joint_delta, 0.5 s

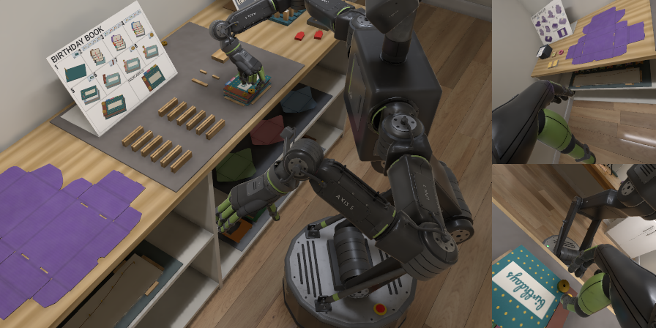R joints 90 63 -105 86 -62 100 48, 371 -369 878, 0 0 -100, -89 45 0, 38, tips 15 20 124, 24 73 125, 6 73 125, -10 40 66, -21 39 60. L joints 88 88 -59 119 85 -83 31, 402 390 1098, 0 -1 -100, -100 0 0, 96, tips 15 12 123, 21 -106 124, 4 -106 125, -13 -107 122, -28 -104 102. Torso joints 397. Base. Camera 415 1070 1990, -1 -69 -73, -100 3 -2

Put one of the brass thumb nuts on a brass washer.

R466484495478490468483501t500501500i501500500m500500500r500500499l500500500 B500500500
